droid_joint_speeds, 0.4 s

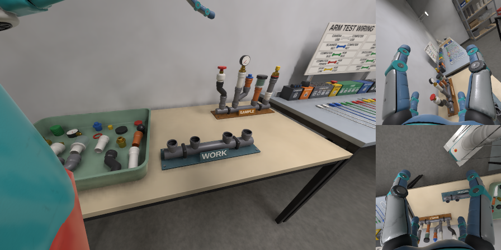R joints 109 40 -81 78 -67 94 151, 486 -100 467, 0 0 -100, 0 100 0, 126, tips 0 -73 123, 72 0 123, 0 72 123, -72 0 123. L joints 18 82 -4 122 67 -19 121, 515 323 532, 85 -52 -5, -51 -85 14, 126, tips 0 73 123, 73 0 123, 0 -73 123, -73 0 123. Torso joints 523. Base. Head 43 33. Camera 141 61 397, 61 57 -55, 68 -73 0

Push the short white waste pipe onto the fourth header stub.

[0.00, 0.00, 0.00, -0.01, 0.00, 0.01, 0.00, 0.00, 0.000, 0.000, 0.000, 0.000, 0.000, 0.000, 0.000, 0.000, 0.000, 0.000, 0.000, 0.000, -0.20, -0.01, 0.13, -0.06, 0.27, -1.07, 0.08, 0.00, 0.000, 0.000, 0.000, 0.000, 0.000, 0.000, 0.000, 0.000, 0.000, 0.000, 0.000, 0.000, -0.003, 0.000, 0.000, 0.000, 0.00, 0.00]
